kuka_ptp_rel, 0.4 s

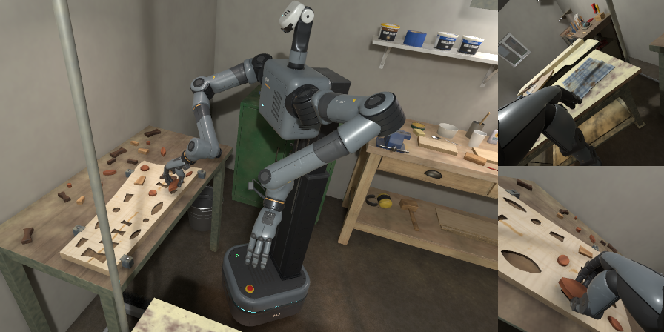R joints 62 30 -95 100 34 -93 135, 513 -28 914, 0 0 -100, 77 -64 0, 27, tips 16 25 123, 25 68 124, 6 68 124, -13 42 56. L joints 62 120 -103 134 -147 52 -67, 322 456 984, 0 0 -100, -60 -80 0, 96, tips 17 13 122, 29 -106 123, 6 -107 125, -18 -107 121. Torso joints 795. Base. Camera 645 1065 1725, -33 -77 -54, -94 33 11

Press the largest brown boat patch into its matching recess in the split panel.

R: PTP_REL {A1 4.08, A2 -14.95, A3 1.68, A4 -22.61, A5 3.39, A6 6.98, A7 -10.05}
R: GRIP(12.2)
L: PTP_REL {A1 -0.03, A2 -0.03, A3 -0.05, A4 0.00, A5 -0.12, A6 -0.02, A7 0.11}
